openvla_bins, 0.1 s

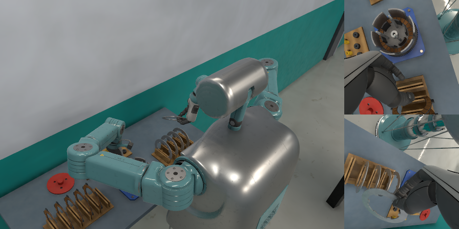R 41 14 1431, -59 19 78, 2 97 -23, 0, tips 15 40 124, 21 51 126, 4 51 126. L -251 256 1245, -28 95 -11, -15 -16 -98, 20, tips 15 -23 125, 15 -71 125, 6 -43 74. Base. Camera 1142, 9 -78 -62

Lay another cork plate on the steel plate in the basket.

122 134 121 138 118 124 0 128 128 128 128 128 128 128 128 128 126 130 126 125 122 133 53 128 128 128 128 128 128 128 128 128 128 128 128
